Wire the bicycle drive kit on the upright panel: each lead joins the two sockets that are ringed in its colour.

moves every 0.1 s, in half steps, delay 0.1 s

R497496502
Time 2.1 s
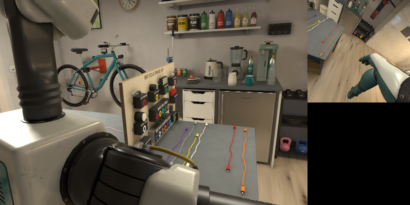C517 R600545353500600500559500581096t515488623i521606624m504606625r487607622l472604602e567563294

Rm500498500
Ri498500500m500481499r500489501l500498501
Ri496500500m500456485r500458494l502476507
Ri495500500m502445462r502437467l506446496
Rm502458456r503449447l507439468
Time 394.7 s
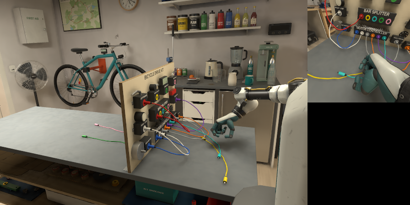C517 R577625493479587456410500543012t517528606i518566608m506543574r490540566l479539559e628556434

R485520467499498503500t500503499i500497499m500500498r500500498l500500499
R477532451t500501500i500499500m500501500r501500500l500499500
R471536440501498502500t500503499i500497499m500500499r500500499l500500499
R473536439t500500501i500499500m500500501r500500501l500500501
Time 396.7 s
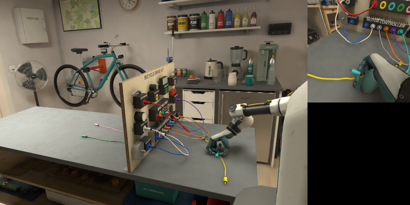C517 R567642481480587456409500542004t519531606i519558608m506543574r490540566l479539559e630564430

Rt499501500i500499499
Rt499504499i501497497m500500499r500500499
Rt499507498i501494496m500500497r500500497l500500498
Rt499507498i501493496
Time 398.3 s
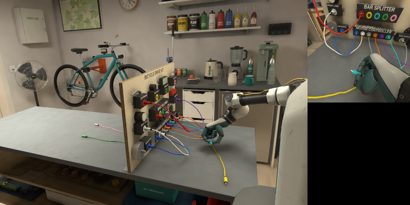C517 R561628489473585455417503556001t518533607i519555609m506544563r490541557l479540552e629557433

R462452549493540492500i501491494r500502499l500501499
R465452542493540492500t500509495i502490494
R467454538495540491500t500510495i502488493
R469452535495540491500t499507496i500492495
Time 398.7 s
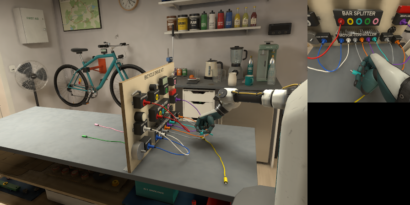C517 R553619500466584458435511575002t517534607i520555609m506545562r490543556l478542551e626562433

R472454531496540493500t500506497i498494496
R473454528496542493500t501505497
R475456524496542493500i502493496
R476456519499542494500
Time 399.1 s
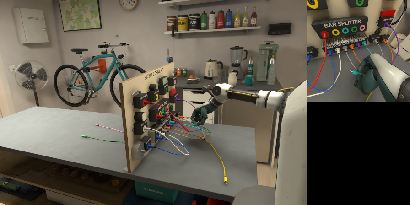C517 R547611507460585466458516589002t516533607i519555609m506545562r490543556l478542551e622566434

R479456515500542496500
R481458511500540496500i500493496
R482460509500540496500
R483462506501540497500t500507496i500492495
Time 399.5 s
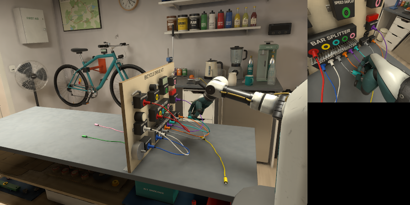C517 R542603512455586477485519597002t516533607i520555609m506545562r490543556l478542551e617571434

R483466503501540497500t501506496
R484468500502540496500i502493495
R484470496503542498500t501506496i502492495
R481472495504542500500t501507495i502491494
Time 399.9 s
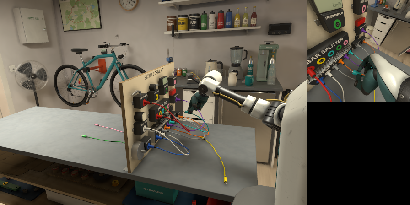C517 R539596514452587490513518598002t516533607i518555609m506545562r490543556l478542551e609578434

R479478496504540500500t501508495
R468490501503536501500t501509494i502489493
R452508510503530501500t501511494i502488493
R440522517502522499500t501512493i503487492
